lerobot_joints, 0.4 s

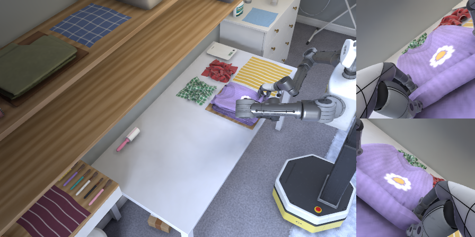R joints 43 45 -82 128 0 -89 96, 554 -106 72, 15 0 -99, 99 -1 15, 3, tips 17 39 135, 23 59 135, 9 59 137, -12 52 130. L joints 81 40 -122 128 10 -82 134, 554 78 70, 15 0 -99, -99 0 -15, 4, tips 19 -52 132, 25 -72 135, 7 -72 134, -11 -69 132. Torso joints 712. Base. Camera 62 1485 1685, 42 -52 -75, -83 -56 -7
{"right_j1.pos": 43.5, "right_j2.pos": 44.7, "right_j3.pos": -81.9, "right_j4.pos": 128.2, "right_j5.pos": -0.1, "right_j6.pos": -89.2, "right_j7.pos": 95.9, "right_grip.pos": 3, "right_thumb_x.pos": 16.6, "right_thumb_y.pos": 39.4, "right_thumb_z.pos": 134.9, "right_index_x.pos": 23.1, "right_index_y.pos": 58.5, "right_index_z.pos": 135.0, "right_middle_x.pos": 9.1, "right_middle_y.pos": 58.7, "right_middle_z.pos": 136.5, "right_ring_x.pos": -11.6, "right_ring_y.pos": 52.0, "right_ring_z.pos": 130.5, "left_j1.pos": 81.0, "left_j2.pos": 40.3, "left_j3.pos": -122.4, "left_j4.pos": 128.2, "left_j5.pos": 9.5, "left_j6.pos": -82.0, "left_j7.pos": 134.5, "left_grip.pos": 3, "left_thumb_x.pos": 19.0, "left_thumb_y.pos": -52.2, "left_thumb_z.pos": 132.1, "left_index_x.pos": 24.7, "left_index_y.pos": -72.3, "left_index_z.pos": 135.2, "left_middle_x.pos": 6.7, "left_middle_y.pos": -71.6, "left_middle_z.pos": 134.0, "left_ring_x.pos": -11.5, "left_ring_y.pos": -68.9, "left_ring_z.pos": 132.0, "t1.pos": 711.8, "forward.pos": 0.0, "left.pos": 0.0, "turn_left.pos": 0.0}

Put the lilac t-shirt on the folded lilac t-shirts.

{"right_j1.pos": 44.0, "right_j2.pos": 44.9, "right_j3.pos": -81.1, "right_j4.pos": 129.1, "right_j5.pos": 3.2, "right_j6.pos": -90.1, "right_j7.pos": 95.5, "right_grip.pos": 44, "right_thumb_x.pos": 12.7, "right_thumb_y.pos": 14.7, "right_thumb_z.pos": 134.6, "right_index_x.pos": 24.1, "right_index_y.pos": 80.6, "right_index_z.pos": 136.1, "right_middle_x.pos": 8.0, "right_middle_y.pos": 85.2, "right_middle_z.pos": 136.3, "right_ring_x.pos": -10.8, "right_ring_y.pos": 84.8, "right_ring_z.pos": 132.0, "left_j1.pos": 81.9, "left_j2.pos": 41.2, "left_j3.pos": -121.8, "left_j4.pos": 128.8, "left_j5.pos": 12.3, "left_j6.pos": -79.4, "left_j7.pos": 133.2, "left_grip.pos": 45, "left_thumb_x.pos": 12.8, "left_thumb_y.pos": -16.8, "left_thumb_z.pos": 134.1, "left_index_x.pos": 24.5, "left_index_y.pos": -85.8, "left_index_z.pos": 135.0, "left_middle_x.pos": 6.2, "left_middle_y.pos": -85.3, "left_middle_z.pos": 135.1, "left_ring_x.pos": -11.5, "left_ring_y.pos": -86.1, "left_ring_z.pos": 131.6, "t1.pos": 711.4, "forward.pos": -0.1, "left.pos": -0.1, "turn_left.pos": 0.0}
